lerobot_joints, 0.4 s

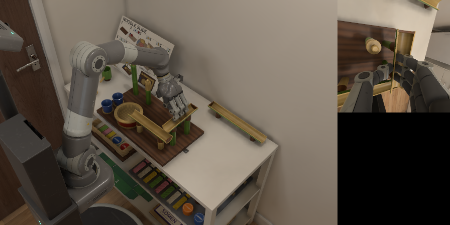R joints -19 19 -12 108 -45 70 91, 559 -48 173, 1 -43 -90, 2 -90 43, 0, tips 0 -12 175, 30 10 178, 0 9 178, -30 8 178. Torso joints 640. Base. Camera -287 -853 1371, 49 50 -71, 71 -70 0
{"j1.pos": -18.5, "j2.pos": 18.7, "j3.pos": -12.1, "j4.pos": 107.5, "j5.pos": -44.6, "j6.pos": 69.6, "j7.pos": 90.9, "grip.pos": 0, "thumb_x.pos": 0.0, "thumb_y.pos": -12.2, "thumb_z.pos": 174.9, "index_x.pos": 30.3, "index_y.pos": 10.3, "index_z.pos": 177.6, "middle_x.pos": 0.0, "middle_y.pos": 9.3, "middle_z.pos": 177.6, "ring_x.pos": -30.3, "ring_y.pos": 8.4, "ring_z.pos": 177.6, "t1.pos": 640.2, "forward.pos": 0.0, "left.pos": 0.0, "turn_left.pos": 0.0}

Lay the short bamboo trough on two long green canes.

{"j1.pos": -18.5, "j2.pos": 18.8, "j3.pos": -12.1, "j4.pos": 107.5, "j5.pos": -44.6, "j6.pos": 69.6, "j7.pos": 90.8, "grip.pos": 9, "thumb_x.pos": 0.0, "thumb_y.pos": -22.3, "thumb_z.pos": 175.2, "index_x.pos": 30.3, "index_y.pos": 20.8, "index_z.pos": 177.9, "middle_x.pos": 0.0, "middle_y.pos": 19.1, "middle_z.pos": 177.7, "ring_x.pos": -30.3, "ring_y.pos": 20.0, "ring_z.pos": 177.9, "t1.pos": 640.1, "forward.pos": 0.2, "left.pos": 0.0, "turn_left.pos": 0.0}
